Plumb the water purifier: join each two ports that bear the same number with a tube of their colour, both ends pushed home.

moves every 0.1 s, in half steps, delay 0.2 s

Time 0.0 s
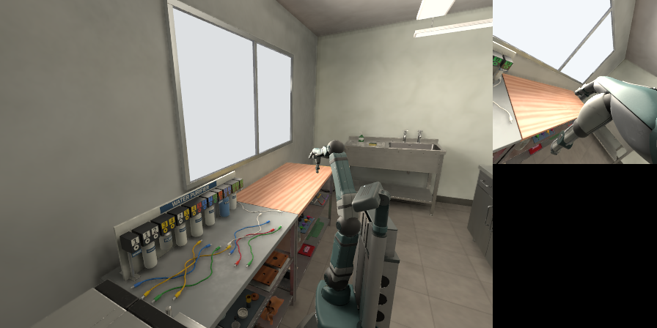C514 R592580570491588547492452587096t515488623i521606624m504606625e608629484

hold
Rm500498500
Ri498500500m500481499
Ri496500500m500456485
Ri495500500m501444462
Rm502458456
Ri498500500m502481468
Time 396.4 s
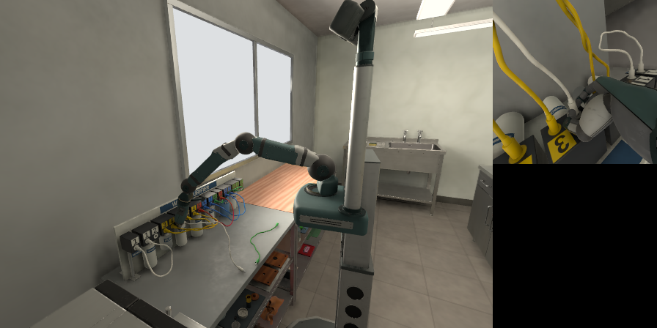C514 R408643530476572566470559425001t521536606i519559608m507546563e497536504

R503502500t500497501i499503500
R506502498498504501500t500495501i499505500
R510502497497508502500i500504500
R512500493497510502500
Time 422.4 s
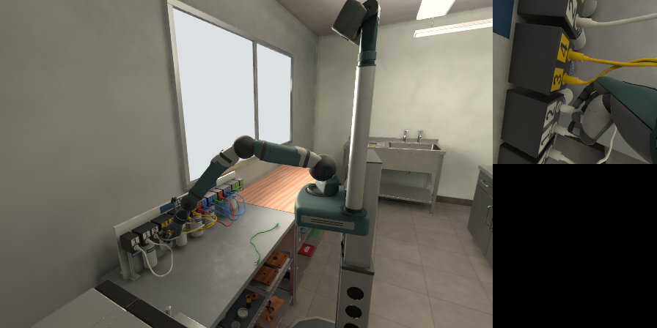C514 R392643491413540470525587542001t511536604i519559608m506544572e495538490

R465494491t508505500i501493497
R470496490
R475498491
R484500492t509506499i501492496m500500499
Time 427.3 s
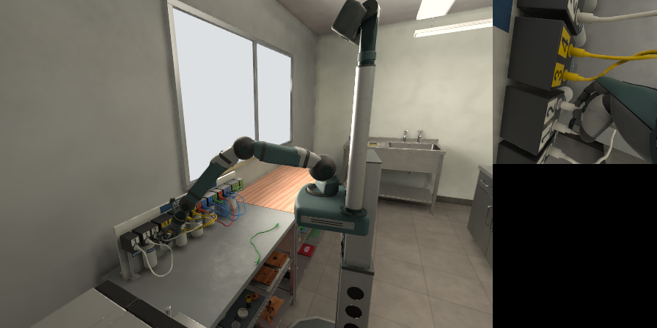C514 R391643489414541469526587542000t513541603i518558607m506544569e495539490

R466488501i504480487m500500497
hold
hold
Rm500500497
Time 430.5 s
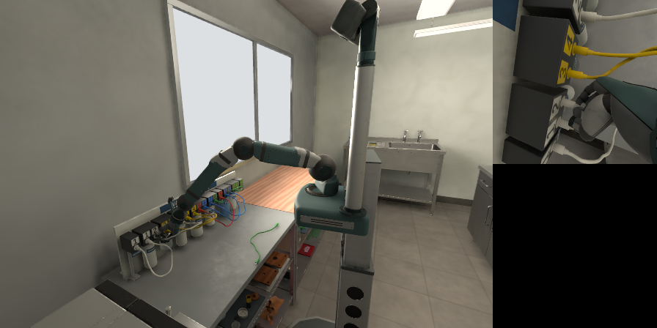C514 R389642488414540469526587542000t515544601i518559607m506545563e495539489

R502502506
R509506505
R508506504501498502500
R507504499
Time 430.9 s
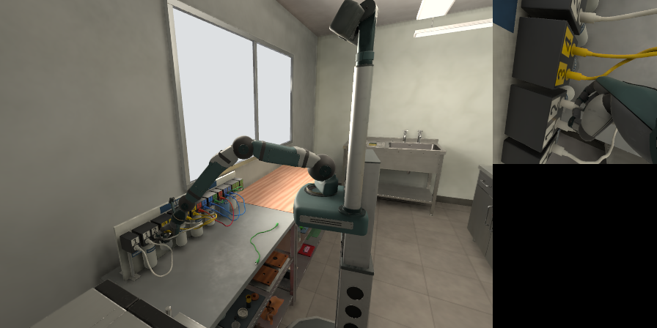C514 R390642489413539469524587542000t516542603i518558608m506545563e495538490

R507504499t504516490
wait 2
R504502499t504514492i504483488m500500501
R502500499t502503498i501494494m500499505
Rt501491501i499507499m500498508
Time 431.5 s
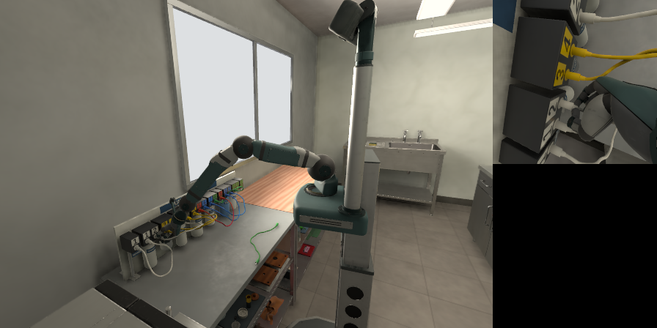C514 R391643489414539468524587543000t516542603i519557608m506545563e495538490

Rt500485504i498512500m500500506
R503500500t500484505i499512500m500500505
R502500503i499510500m500501509
R510496510t500496500m500501510
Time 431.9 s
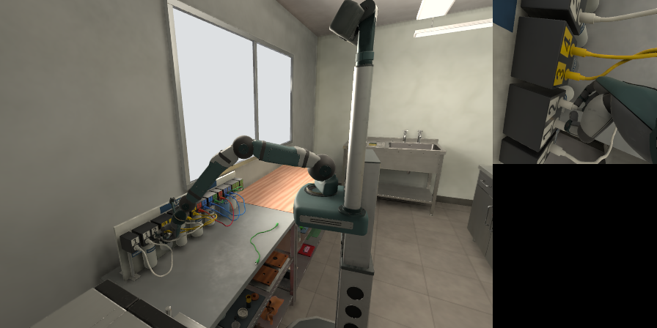C514 R391642489414539468524587543011t517529606i517567608m506543568e495538489

R521490514500502500500m499501509
R535484519500504500500m499502506
R547478522
R544472521504500502500i500499500m500501499
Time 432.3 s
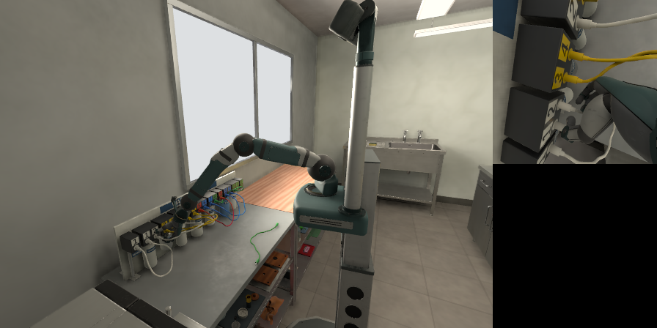C514 R394641490413539469524587542018t517525607i517572607m506544578e496534490

R535470519507494502500m500500497
R539464521511486501500i500498500
R554454527518480501500m500500498
R578446538524474502500i500498501m500499498
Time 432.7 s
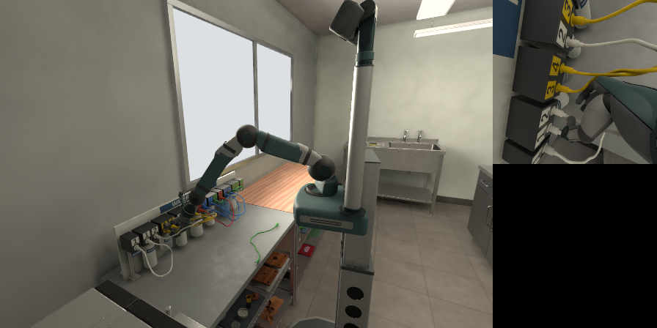C514 R402635494414539468522586547018t517525606i517571607m506544576e500524492

R598444551528470501500
R606450559533466500500
R607458564537466499500
R607468564537466499500
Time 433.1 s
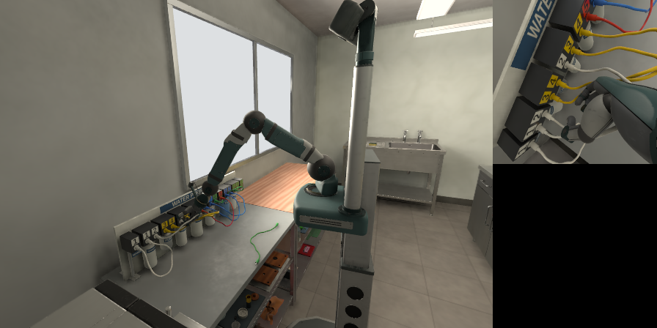C514 R420625502420545459510575565016t517525606i517568608m506543574e511509497

R605476563539468498500
R606484565540468497500
R604490566541468494500
R601496568541470491500
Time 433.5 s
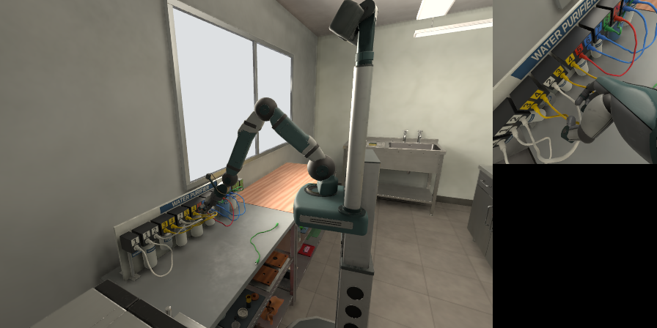C514 R442620515431557456493555583016t517525606i517568608m506543574e522498503

R599502570541472491500
R601510571543474490500
R599516573543474487500
R597520574543474484500
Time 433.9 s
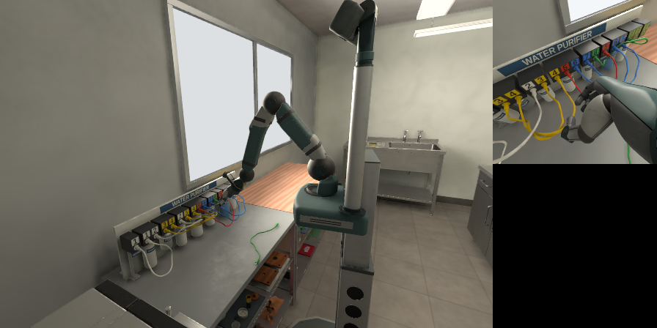C514 R463621529443573463477530593016t517525606i517568608m506543574e531494509

R596524572544476481500
R595530573541476478500
R593534572542476475500
R592538573540476474500
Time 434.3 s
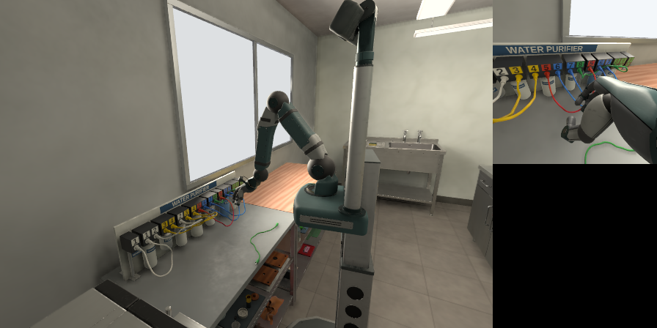C514 R483626544459588478463505593016t517525606i517568608m506543574e535494518

R591542571542478473500
R589546573541478471500
R589548570538478468500
R589550570537476463500
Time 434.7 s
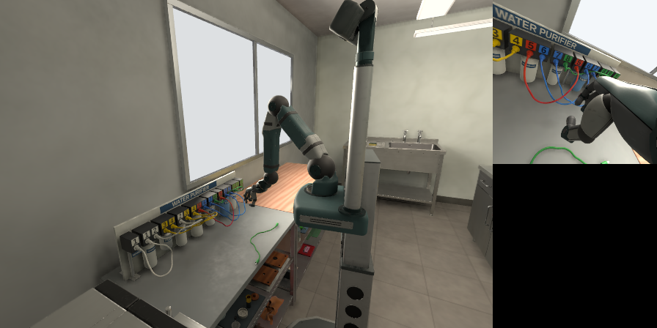C514 R499634557475597497450490586016t517525606i517568608m506543574e536498527

R588554568536476462500
R587558570535476460500
R585560568537476459500
R586562565534476456500
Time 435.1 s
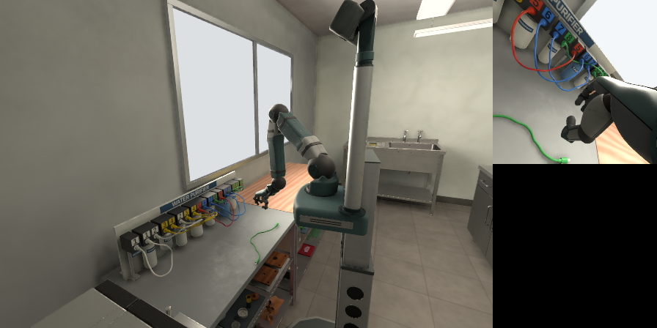C514 R519646573502597523431484571016t517525606i517568608m506543574e540511546

R585566561531476456500
R573560552527478459500
R559552540521482466500
R542542528515486473500
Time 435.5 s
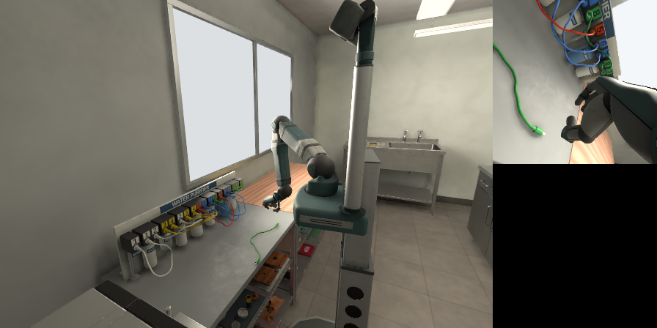C514 R536659586523586546417493555016t517525606i517568608m506543574e545526559

R526534518511490481500
R513518507505494491500
R504506502
hold
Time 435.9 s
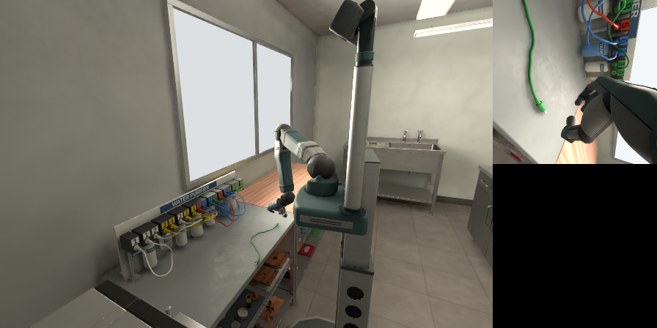C514 R543665591531578555412501548016t517525606i517568608m506543574e548534564

R500500500
hold
hold
hold
R498500501
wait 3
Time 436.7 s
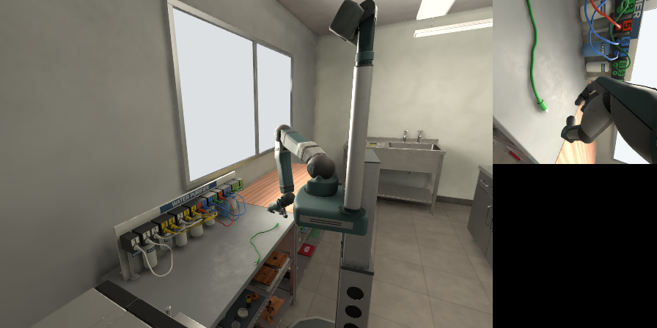C514 R543665591531578555412501548016t517525606i517568608m506543574e548535564

R500522500t500501500i500497499
R500546500t501508497i502491496m500500498
R500568497t500502500i500497499m501500500
R500574497t501509497i502491497m500500498
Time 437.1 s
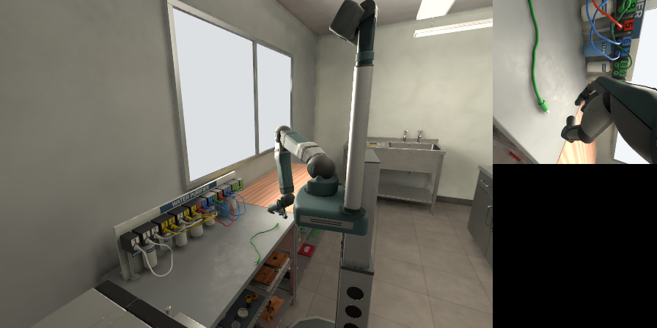C514 R543670591531578555412501548013t517527606i518565607m506543574e547539566

R500568497t500500501i499502502m500500501
R499554498t500503499i500496499m500501500
R499538498t500497502i499504502m500500502
R499524498m500500501
